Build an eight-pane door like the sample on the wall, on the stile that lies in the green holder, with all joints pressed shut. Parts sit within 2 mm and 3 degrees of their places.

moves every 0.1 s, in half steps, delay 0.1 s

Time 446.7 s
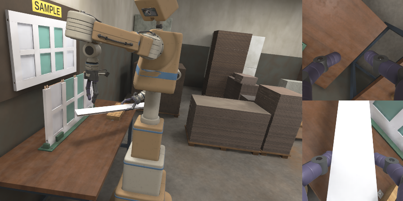C518 R462635614423552463441464572047t500469645i500532646e554559639 L431578479500600500559500420032t500524646i500476646e437496427

B500500411
B500500412
B501500415
Rt500534487i500450474 B501500416
B500500417
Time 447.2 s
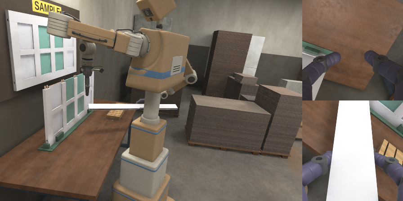C518 R489635626416552489466464587047t500469645i500532646e584559620 L417578507500600500531500405032t500524646i500476646e407496455

B500500420
B500500423
B500500427
B500500431
B501500436
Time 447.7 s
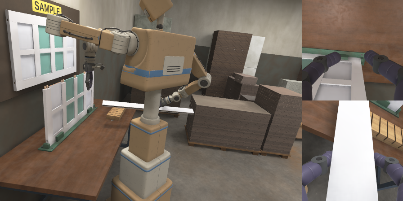C518 R514635628416552513491464593047t500469645i500532646e605559596 L413578534500600500504500400032t500524646i500476646e388496488

B501500440
B500500444
B500500447
B500500453
B500500458
